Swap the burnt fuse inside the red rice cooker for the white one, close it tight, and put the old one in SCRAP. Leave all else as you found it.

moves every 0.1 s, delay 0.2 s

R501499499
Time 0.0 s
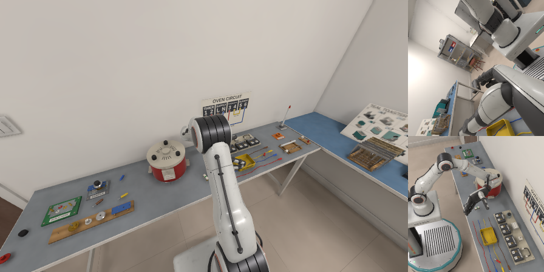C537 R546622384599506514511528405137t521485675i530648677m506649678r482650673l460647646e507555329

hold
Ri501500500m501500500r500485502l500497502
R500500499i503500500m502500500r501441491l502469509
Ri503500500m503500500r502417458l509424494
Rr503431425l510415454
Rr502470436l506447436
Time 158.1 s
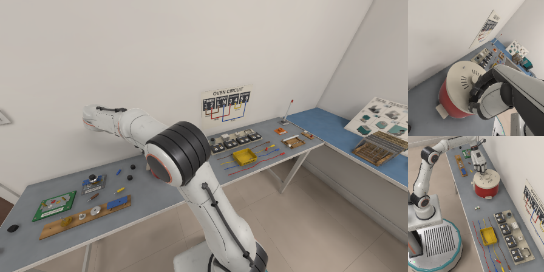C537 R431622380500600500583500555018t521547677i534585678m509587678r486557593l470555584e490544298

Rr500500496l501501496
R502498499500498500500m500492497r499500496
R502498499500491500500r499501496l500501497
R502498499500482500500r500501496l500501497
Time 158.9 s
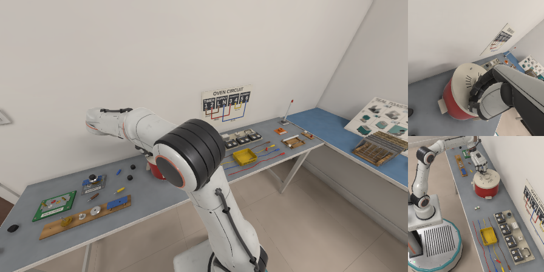C537 R431622380501600500561500579017t522547676i534585678m509586678r486558583l470558575e496539293

R503499500500462501500r499502499l500501499
R503499499500462501500
R503499499500463502500
R503499499500464502500r500502499
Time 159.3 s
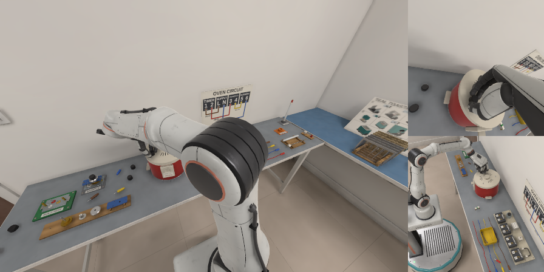C537 R431622380501600499509501600017t522547676i534585678m509586678r486559580l469559573e509534285

R502499499500468501500
R502499500500473501500
R502499500500476502500
R502499500500478502500
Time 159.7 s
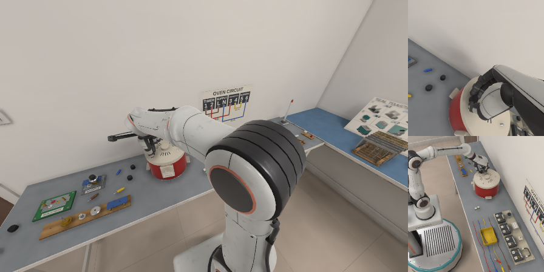C537 R431622380502600500460501591017t522548676i534586678m509586678r486561580l469559572e518532280

R502499500500478501500
R502499500499479501500
R502499500499479501500
R502499500499477501500
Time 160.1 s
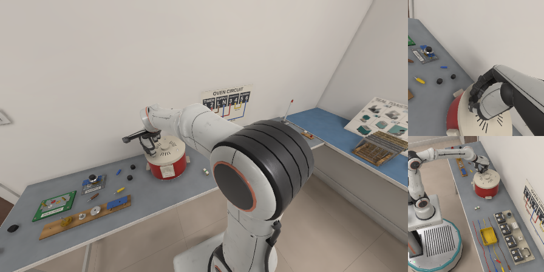C537 R431622380501600500432500573017t522548676i534586678m509586678r486561579l469559572e519532280

R502499500499475501500
R501499500499473501500t499515496
R501499500499471501500
R501499500499469501500
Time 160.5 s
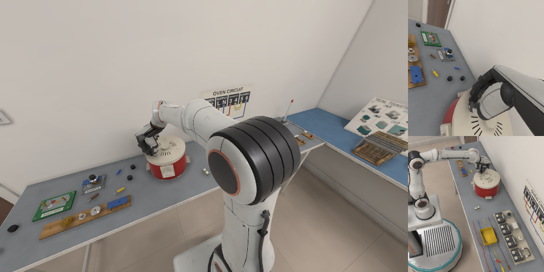C537 R432622380501600500411501545017t522548676i534586678m509586678r486561579l469559572e518533284

R501499500499466501500
R501499501499464501500
R501499501498462501500
R501499501498462500500
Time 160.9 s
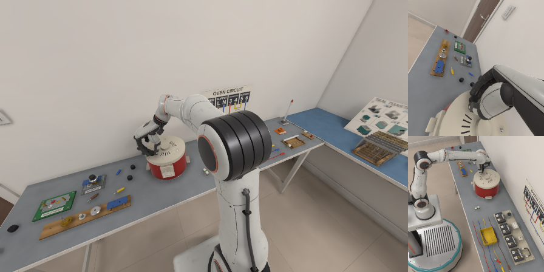C537 R432622380500600502400500492017t521547677i534585678m509586678r486561579l469559572e512537298

R500499501498463500500
R500499500498463500500
R500499500499470500500
R500499500499479499500t500512497i499494499m500494498
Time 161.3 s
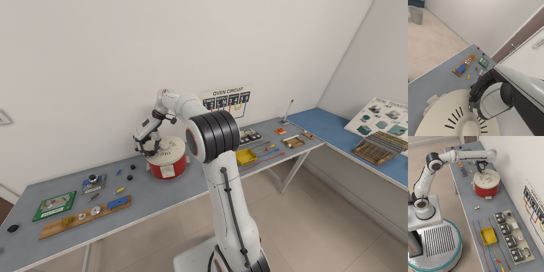C537 R432622380499600501416500445017t521547677i534585678m509586678r486561579l469559572e506543310

R500499500499489499500t500504499i500498499m500498499
R500499500t500499500i500501500m500501500
R500499500499501500500i500501500
R501499500499504500500t499499500i500502500m500502500
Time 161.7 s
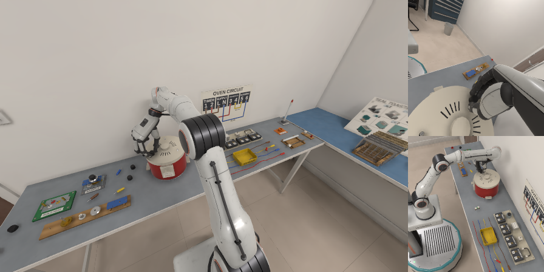C537 R432622380500600501434500425019t522546677i534586678m509587678r486561579l469559572e500549318

R501499499500510500500t499498500i500502500m500503500
R501499499500517500500t500494500i500506500m500506500r500499502l500499502
R502499499500525500500t500494500r500500505l500500504
R502499499501533500500r500499506l501497507
